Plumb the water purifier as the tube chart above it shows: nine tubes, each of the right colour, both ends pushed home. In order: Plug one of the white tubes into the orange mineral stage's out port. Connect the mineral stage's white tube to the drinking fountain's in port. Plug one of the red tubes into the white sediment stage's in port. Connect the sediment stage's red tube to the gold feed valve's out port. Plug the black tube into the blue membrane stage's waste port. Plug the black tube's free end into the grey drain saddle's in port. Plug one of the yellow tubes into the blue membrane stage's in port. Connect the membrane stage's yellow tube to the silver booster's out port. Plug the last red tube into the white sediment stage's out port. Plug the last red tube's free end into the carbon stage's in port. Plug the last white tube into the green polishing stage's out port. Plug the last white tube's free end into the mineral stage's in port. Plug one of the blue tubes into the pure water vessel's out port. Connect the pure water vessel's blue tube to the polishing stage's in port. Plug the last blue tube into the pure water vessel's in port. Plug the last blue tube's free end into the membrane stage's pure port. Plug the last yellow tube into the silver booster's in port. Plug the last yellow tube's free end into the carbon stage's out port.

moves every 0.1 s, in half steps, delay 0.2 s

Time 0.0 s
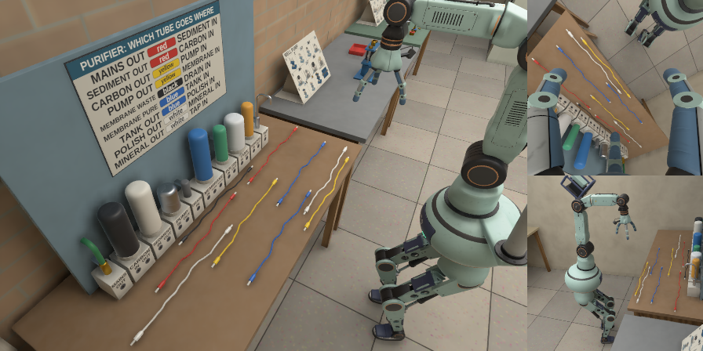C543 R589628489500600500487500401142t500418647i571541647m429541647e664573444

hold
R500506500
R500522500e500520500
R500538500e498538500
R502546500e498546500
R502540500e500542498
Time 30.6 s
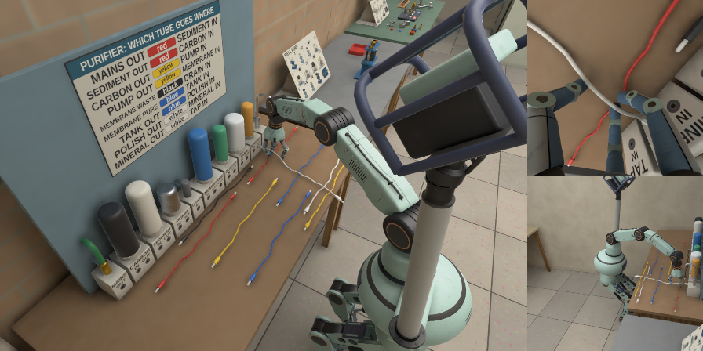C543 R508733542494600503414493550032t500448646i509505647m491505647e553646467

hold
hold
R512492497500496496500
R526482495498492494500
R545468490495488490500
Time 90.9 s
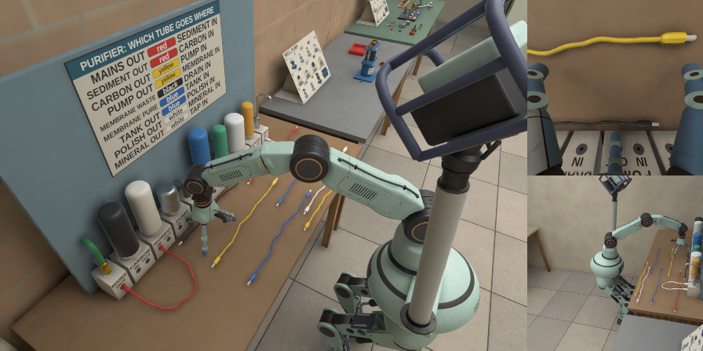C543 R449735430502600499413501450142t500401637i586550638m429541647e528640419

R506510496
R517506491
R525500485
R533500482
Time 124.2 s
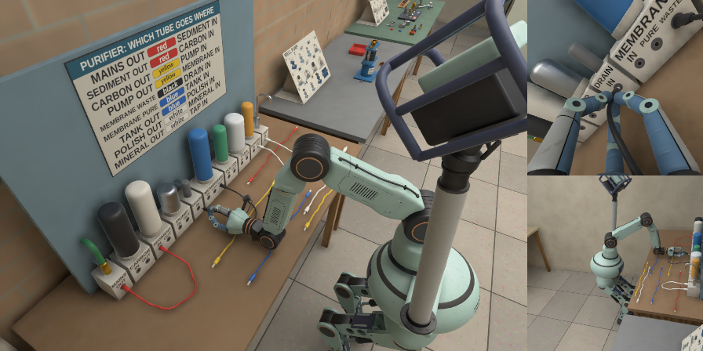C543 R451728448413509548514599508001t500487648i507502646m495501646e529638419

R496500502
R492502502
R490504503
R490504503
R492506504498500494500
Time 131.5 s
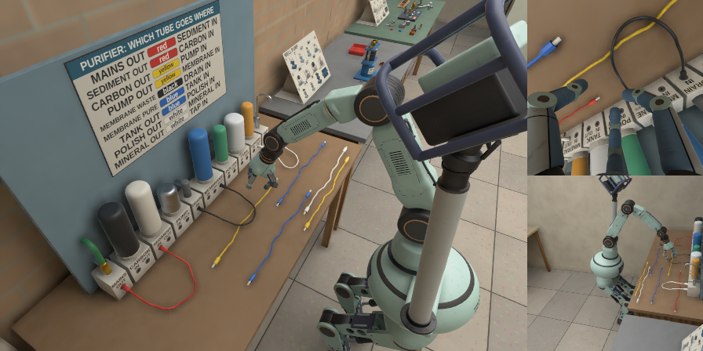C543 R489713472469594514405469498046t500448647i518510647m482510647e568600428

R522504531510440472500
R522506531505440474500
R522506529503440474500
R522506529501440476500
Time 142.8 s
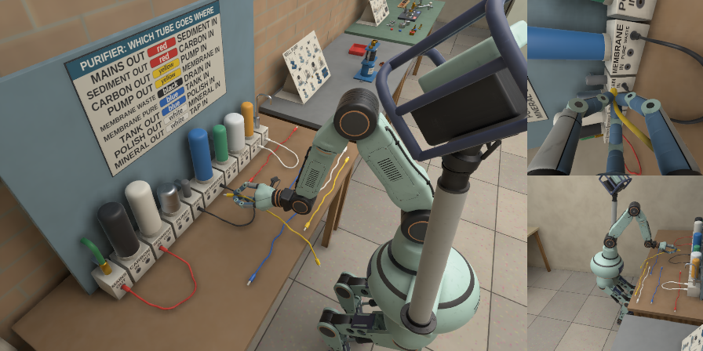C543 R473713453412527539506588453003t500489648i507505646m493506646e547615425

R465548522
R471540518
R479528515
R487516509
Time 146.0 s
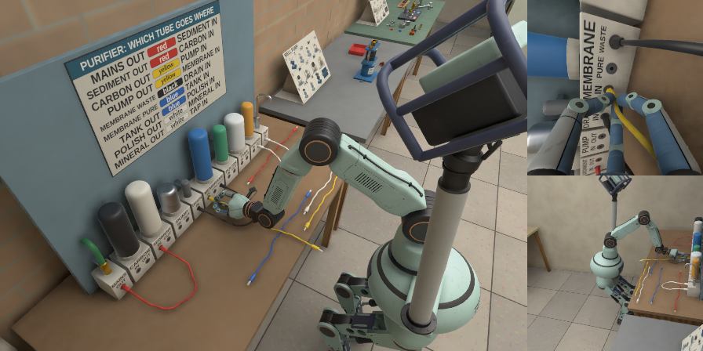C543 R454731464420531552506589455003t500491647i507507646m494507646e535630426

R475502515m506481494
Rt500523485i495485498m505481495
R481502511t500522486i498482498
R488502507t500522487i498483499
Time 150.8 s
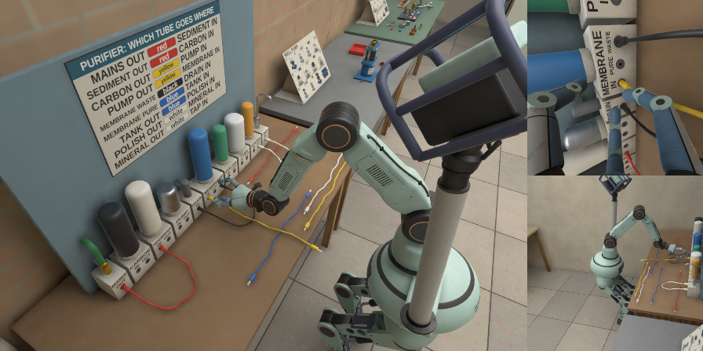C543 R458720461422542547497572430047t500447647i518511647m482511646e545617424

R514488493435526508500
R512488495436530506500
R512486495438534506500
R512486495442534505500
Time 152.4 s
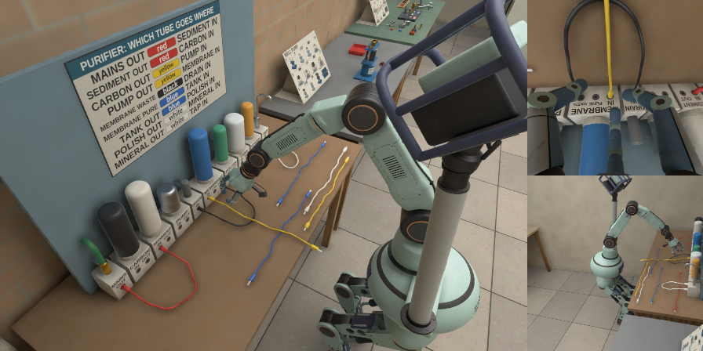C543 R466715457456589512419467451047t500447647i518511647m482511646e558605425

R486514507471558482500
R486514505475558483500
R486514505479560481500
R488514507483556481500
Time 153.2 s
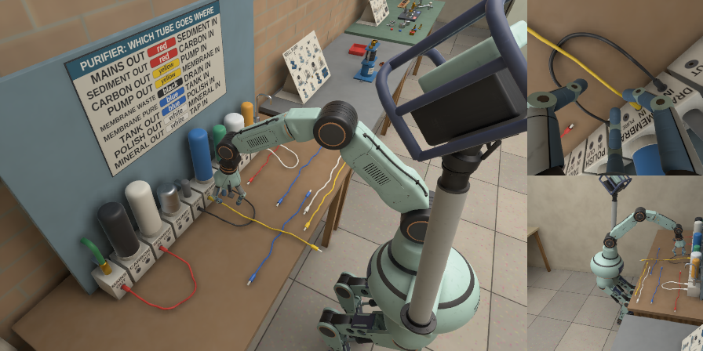C543 R462721460487599504407487535047t500447647i518511647m482511646e545619430

R496552502498512496500
R498544500
R500530500
R502516500
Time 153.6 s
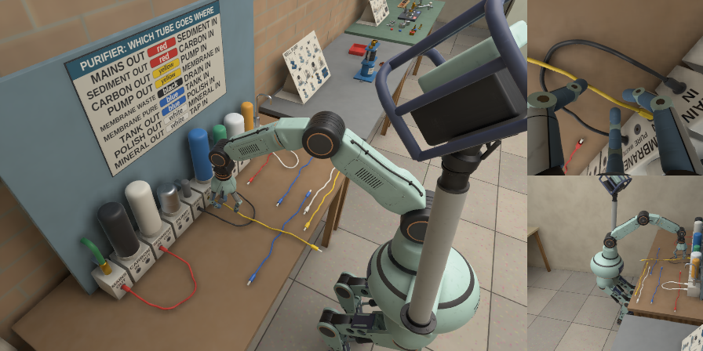C543 R461731460494600503414493550047t500447647i518511647m482511646e538629431

hold
R500500500
hold
Ri492495500m508495501
hold
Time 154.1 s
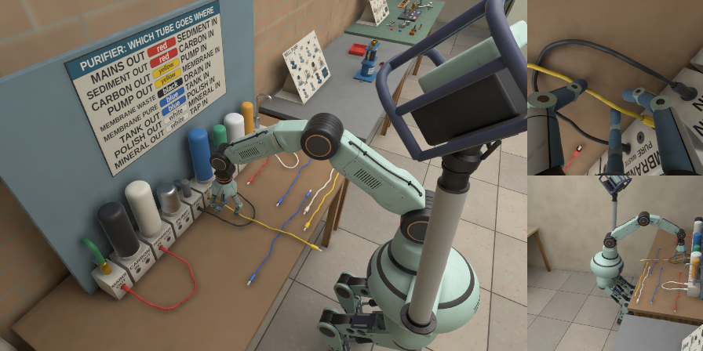C543 R461733460494600503414493550047t500447647i518511647m482511646e537630431

Ri491495499m509494499
Ri492496499m508495498
Ri494497499
hold
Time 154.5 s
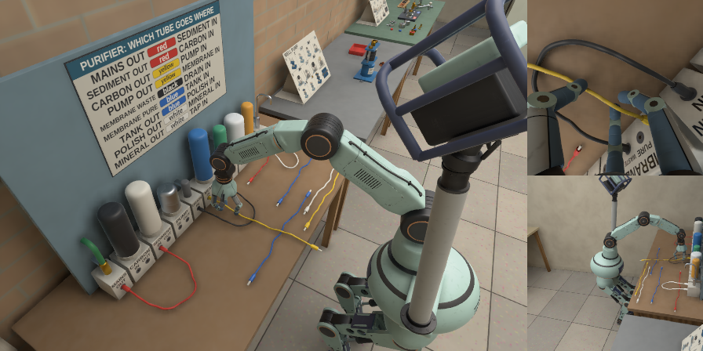C543 R461733460494600503414493550036t500447647i511506647m489506647e537630431

hold
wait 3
R506494492498502498500
R515484483496506494500
R528472470494512492500
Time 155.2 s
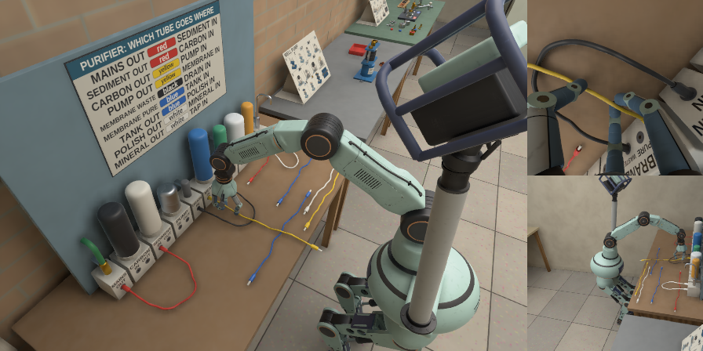C543 R461733460494600503414493550030t500447647i506504646m492504647e538629431

R538464458493516490500i499499499
R549462449493514488500
R557468445491512487500
R572476438491508487500
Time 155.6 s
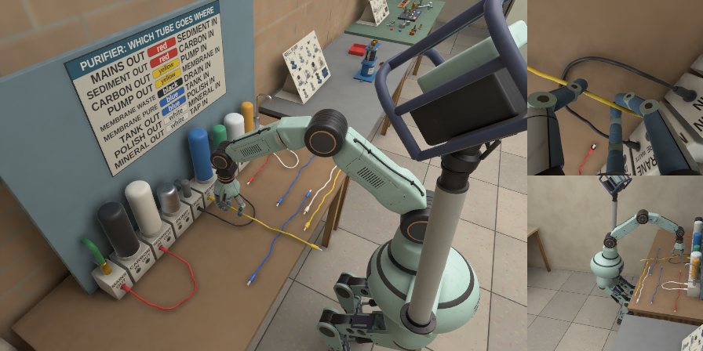C543 R468727452500600499419501558031t500447647i506504646m492506648e542622428

R584486433491504487500
R592490427491502487500
R592492425491500487500
R592492427493500490500
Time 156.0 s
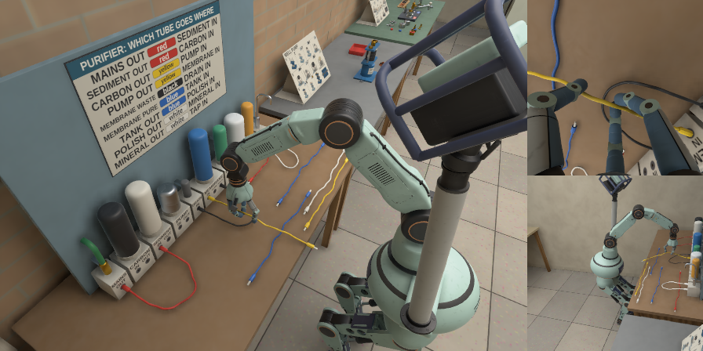C543 R484723438509599493422511562030t500447647i506503646m492505647e551611423

R592496429491498487500
R586504435485498481500
R578512438481500475500
R567518446476500469500
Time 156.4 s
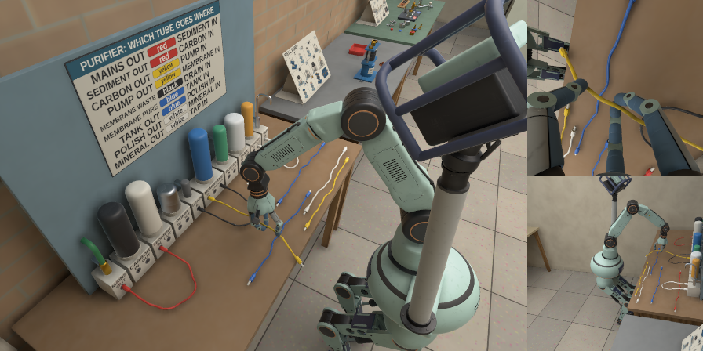C543 R505721422517598487423522560030t500447647i507504646m493504647e559603418

R559520453472500464500
R546518465468500458500
R532516474467500454500
R523516481463500450500
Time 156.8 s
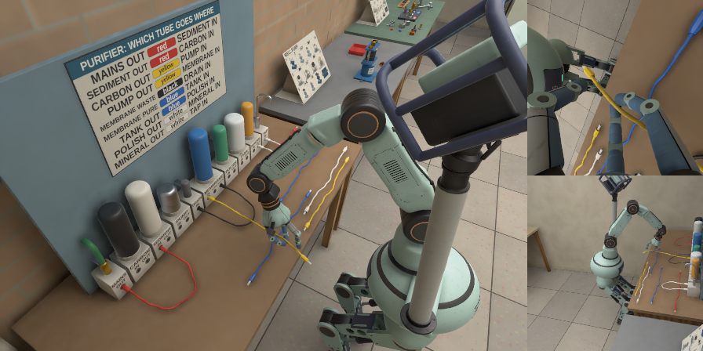C543 R520725410539587470432550554029t500447647i507504646m493504647e552608420

R519516485461500452500
R515512489466502462500
R510508493477502475500
R506506496489500485500
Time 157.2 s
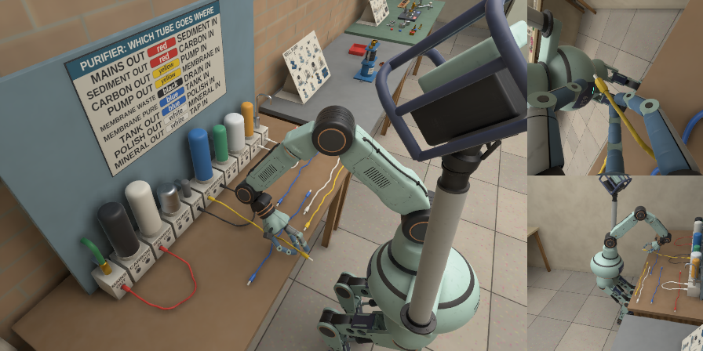C543 R525727406565557450455582536029t500447647i507503646m493503647e538625425

R502502498
hold
hold
hold
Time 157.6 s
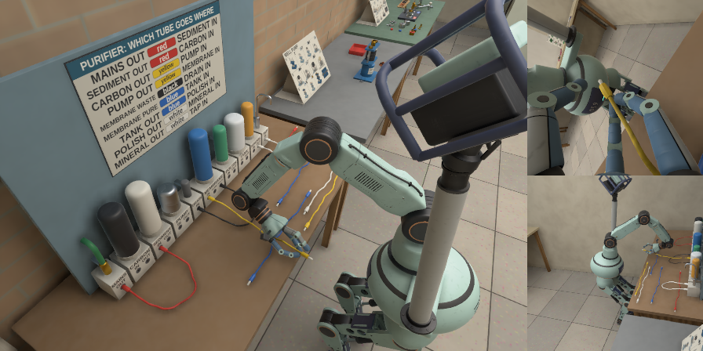C543 R526727405570547446463588529029t500447647i507503646m493503646e536629426

Rt500502500
Rt500522500i497499498m503499498
Rt500513504
Rt500513503m503499498
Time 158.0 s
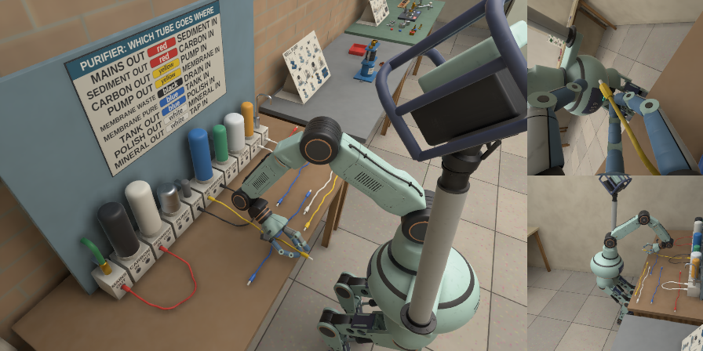C543 R526727405570547446463588529025t500453647i506503646m493503646e536629426

Rt500515501
Rt500519499
Rt500520497
Rt500520495
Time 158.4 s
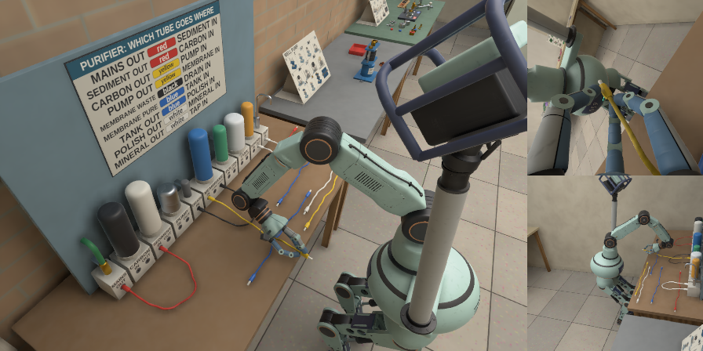C543 R526727405569547446463588529012t500472650i506503645m494503645e536629426

Rt500522493
Rt500522491
Rt500524487
Rt500526483i497493497m503495497
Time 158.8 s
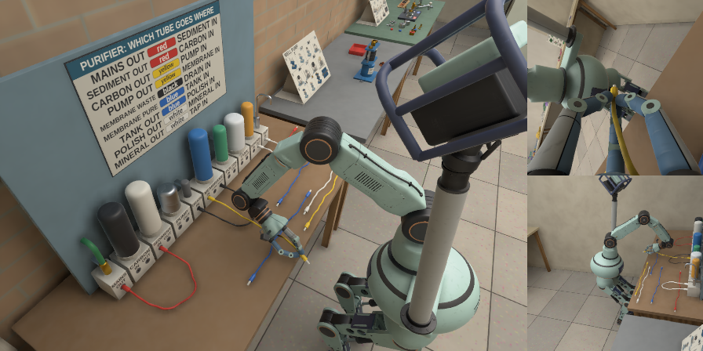C543 R526727405570547446463588529003t500490648i506507646m494506646e536629426

Rt500528480i495488496m505490496
Rt500527479i493482493m507485493
R498496500504504502500t500527479i494481493m508481491
R492490500512508507500i493481493m508480491
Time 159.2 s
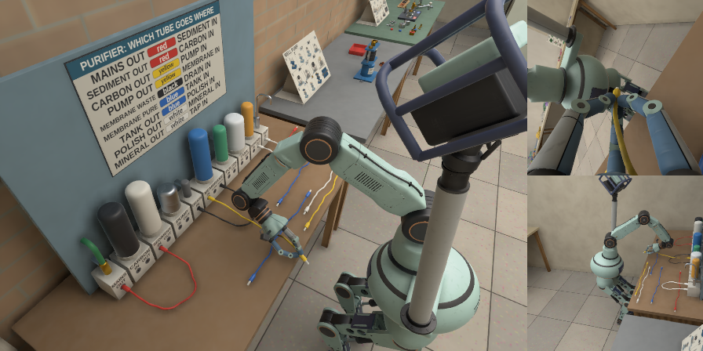C543 R526727405570547446463588529002t500492647i506508646m494507646e536629426

R484480497525518515500i493481493m508480490
R474468495541532524500
R468460494548542529500
R462454494548552533500
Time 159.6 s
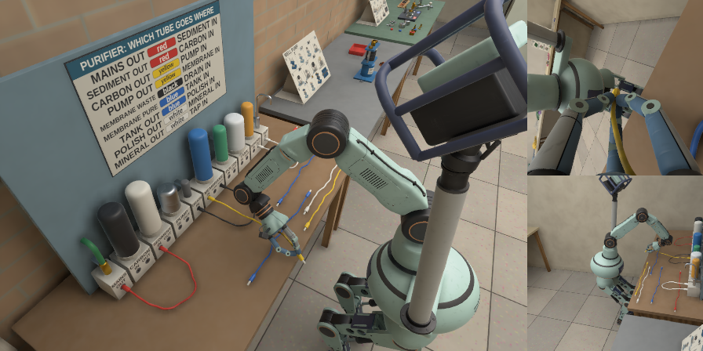C543 R523724404556564447460577550001t500490647i506506646m494505646e544618424

R460454492544558533500
R460454492540564532500
R460456494534566532500
R460458494526570534500
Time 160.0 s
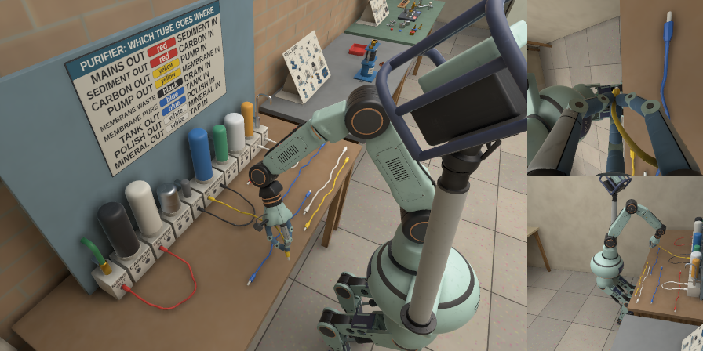C543 R513715403517589458476545586002t500490647i506506646m494505646e565599418

R458464496518572535500
R454472497512570535500
R450480503508564535500
R446486507504558536500
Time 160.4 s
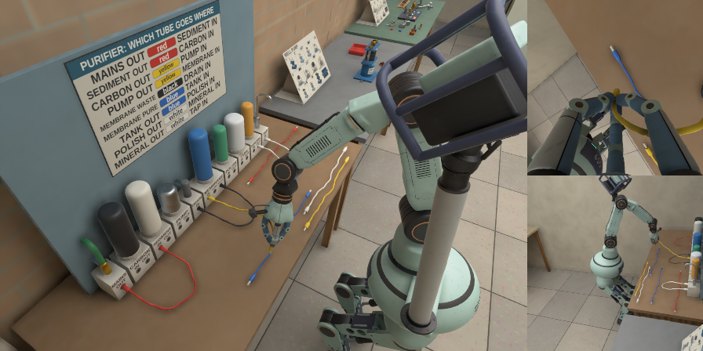C543 R502707403476594475516530594002t500490647i507506646m494505646e582590413

R444488507502550536500
R444490505502542536500
R443492509502538534500
R443494509500536534500
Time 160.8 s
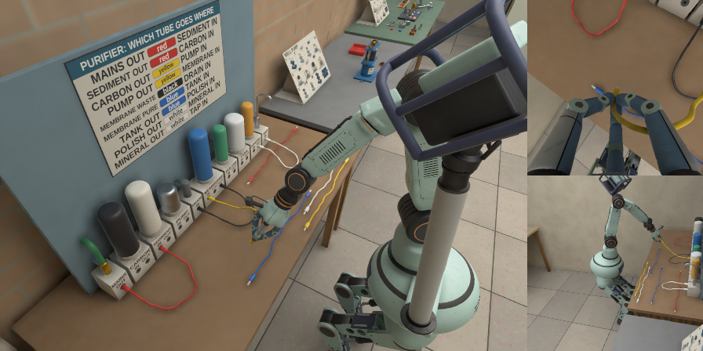C543 R489704404445583492542536583001t500490647i507506646m494505646e585589411

R443496509496536534500
R443498509490538531500
R449508517484544531500
R455520523478548531500
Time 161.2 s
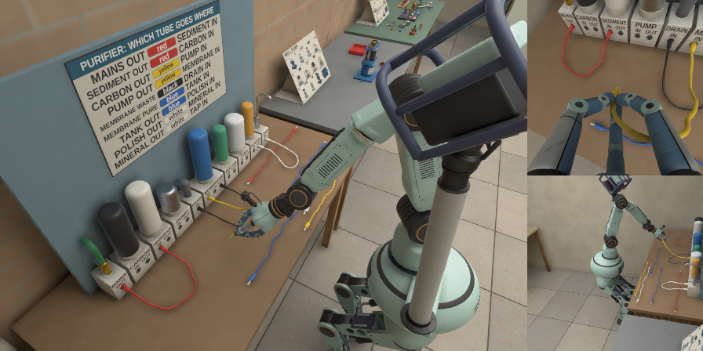C543 R478702407428570506552548571001t500490647i507506646m494505646e580591410

R458528530474550533500
R458534536472552534500t500509495i494494495m503495497
R460536536472548538500t500514492i492491493m504493496
R462538536474546543500t500518489i490488492m506490495
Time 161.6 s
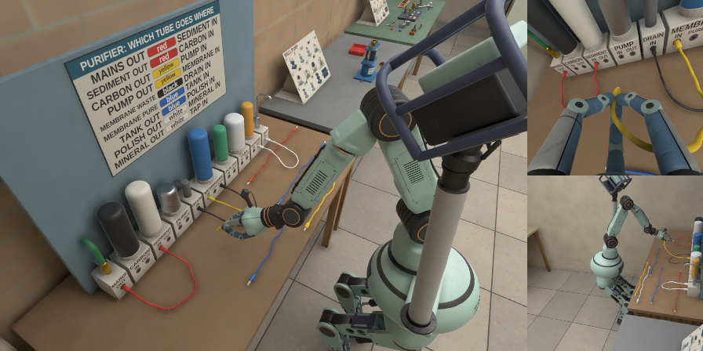C543 R468706413419554523558571539001t500490647i507506647m495505645e567597408

R460540536477540545500t500522486i488485489m507488493
R460542536481536545500t500525484i488484489m508485492
R458546536486528539500t500526483i489483489m509483490
R456550532490518531500
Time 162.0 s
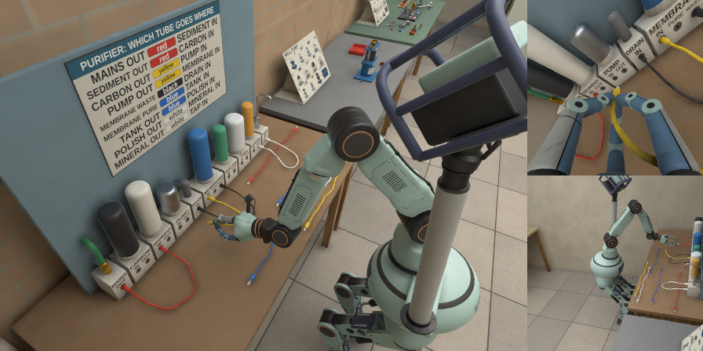C543 R458713423415530544535593504001t500490647i507506646m495505645e544614405

R456552530495510520500
R458552528498506508500
R467544520
R477530513500500500500
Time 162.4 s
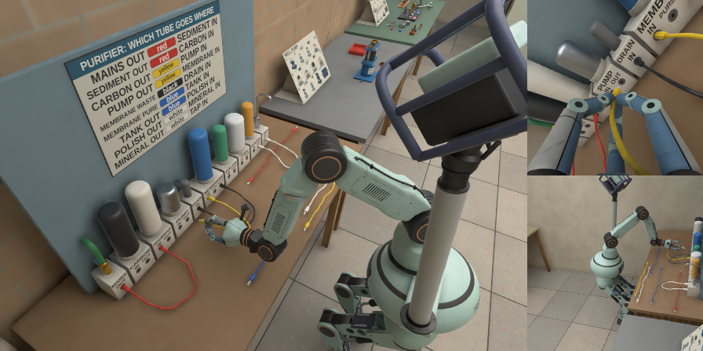C543 R449723430416519551520598496001t500490647i507506646m495505645e532629406

R488518507
hold
hold
R500500500500498500500
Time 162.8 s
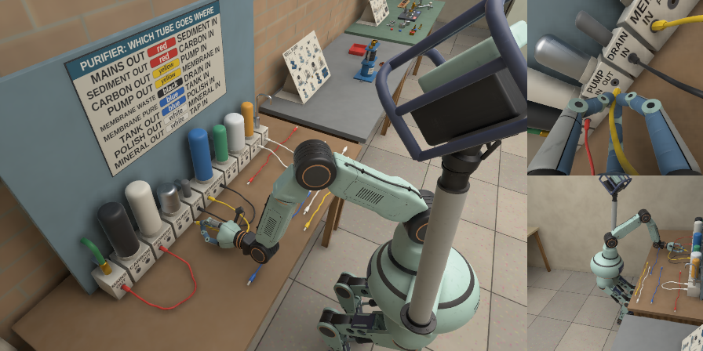C543 R446727432416519551520598496001t500490647i507506646m495505645e530634407

R494500506504496504500
R487502509505496510500
R485504511505494512500
R487502511505494510500
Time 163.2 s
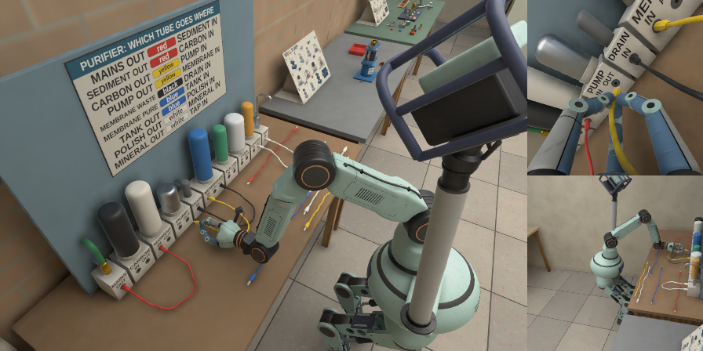C543 R445727432415516550517598498001t500490647i507506646m495505645e529635407

R494500508506496506500
hold
R500500500500500502500
hold
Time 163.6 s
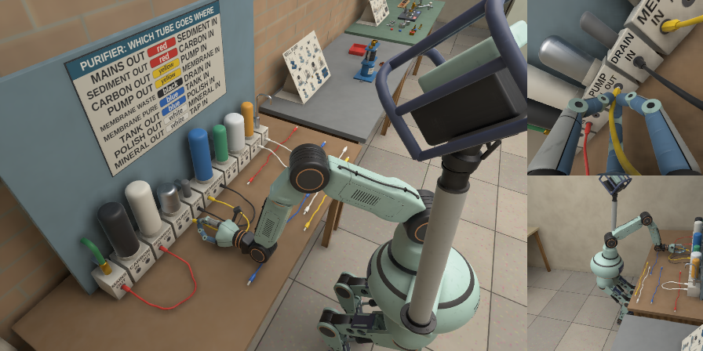C543 R443728434412509547512599502001t500490647i507506646m495505645e527639409

hold
R496502502
R490502501
R488502503
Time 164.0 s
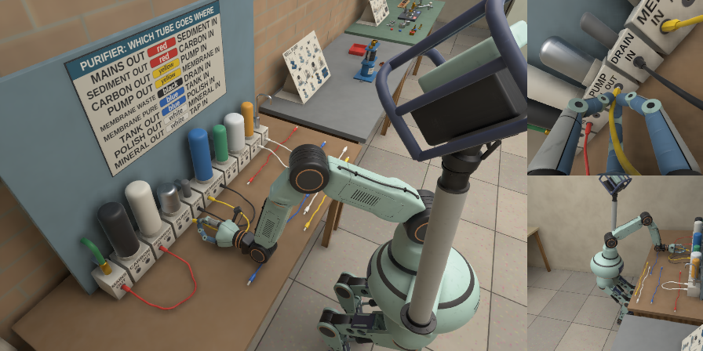C543 R443728434412509547511599502001t500490647i507506646m495505645e527640409

R490504505
R492508506498500498500
R494514504498500496500
R492512506498500496500
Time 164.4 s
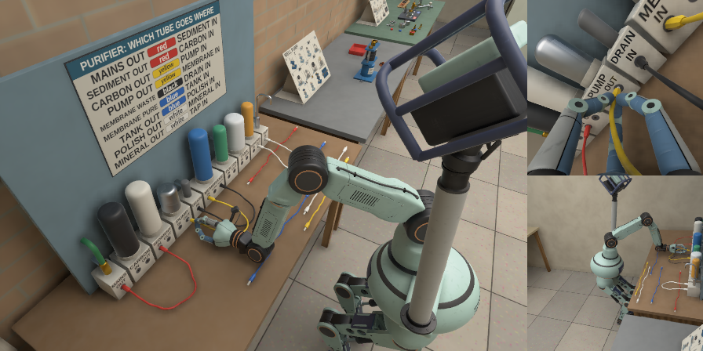C543 R440728435412509547511599502001t500490647i507506646m495505645e526641410

R488508507498500496500
R481506511t500510495i494493496m501495498
R477502515t500514493i491490494m502493498
R479502515t500519490i488487492m503490497
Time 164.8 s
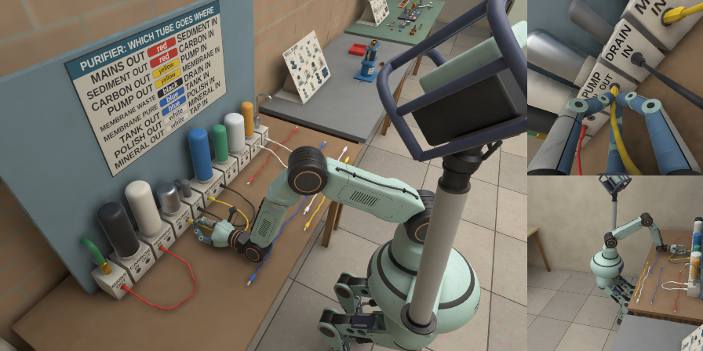C543 R438731436413512547514599501002t500490647i507506646m495505645e526643410

R477500515t500522487i489485490m504486495
R479500513t500524486i489484490m505483494
Rt500525485i489482489m506481492
R487498509
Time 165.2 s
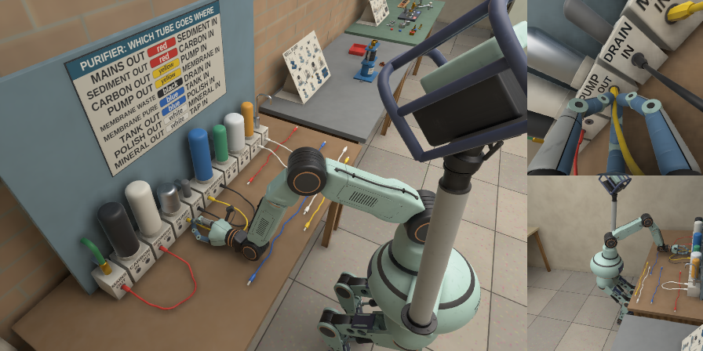C543 R436731437413512547514599500002t500490647i507507646m495506645e525643411

R494498506
R500500502
R506498498
R506498498t500510495i494493496m502494498
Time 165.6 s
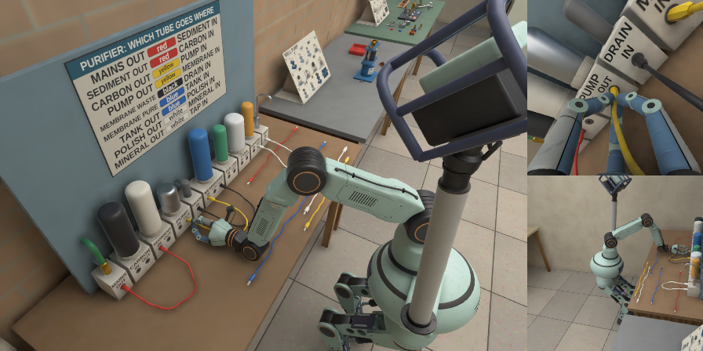C543 R437731437413512547514599500002t500490647i507506646m495506645e526643411

Rt500514492i491490494m503491497
Rt500519488i488487491m504489495
Rt500523485i487485489m503489495
Rt500511491i502497497m491502500
Rt500492497i510501500
Rt500492496i510501499m492504499
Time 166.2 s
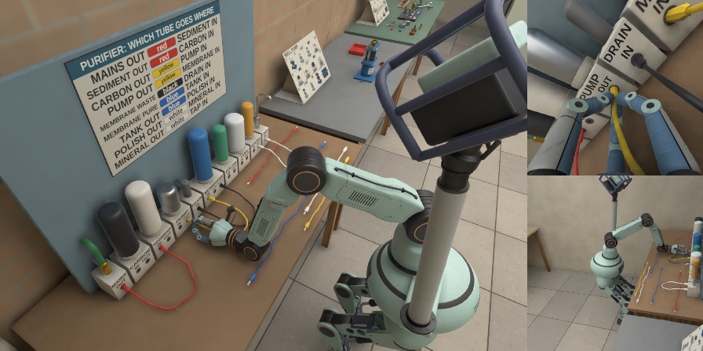C543 R437731437413512547514599500003t500490647i508506646m494506645e526643411

Rt500490497i509505500m493506500
Rt500490502i505505501m495504501
Rt500495504i502503501
Rt500498504i500501501
